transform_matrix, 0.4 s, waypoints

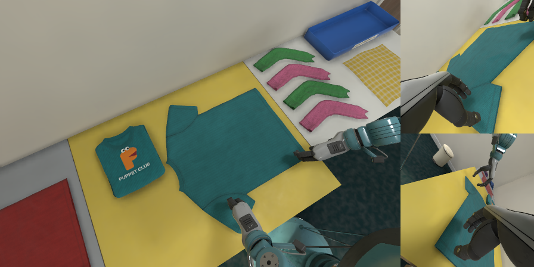R 424 -204 61, 32 -9 -94, 31 95 1, 44, tips 15 17 125, 21 76 125, 4 76 125. L 446 129 63, 0 0 -100, -95 30 0, 44, tips 15 -17 125, 21 -76 125, 4 -76 125. Base. Camera 540 216 722, 28 -26 -92, -68 -73 0
right matrix: -0.895 0.315 0.316 0.424 0.300 0.949 -0.095 -0.204 -0.329 0.010 -0.944 0.061; gripper: 0.044; thumb: 0.015 0.017 0.125; index: 0.021 0.076 0.125; middle: 0.004 0.076 0.125
left matrix: -0.302 -0.953 0.002 0.446 -0.953 0.302 -0.003 0.129 0.002 -0.003 -1.000 0.063; gripper: 0.044; thumb: 0.015 -0.017 0.125; index: 0.021 -0.076 0.125; middle: 0.004 -0.076 0.125
base: 0.000 0.000 0.000

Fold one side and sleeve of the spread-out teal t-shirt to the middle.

right matrix: -0.908 0.236 0.345 0.420 0.231 0.971 -0.057 -0.196 -0.349 0.028 -0.937 0.017; middle: 0.004 0.077 0.125
left matrix: -0.320 -0.947 0.002 0.444 -0.947 0.320 0.000 0.125 0.000 -0.002 -1.000 0.016; gripper: 0.043
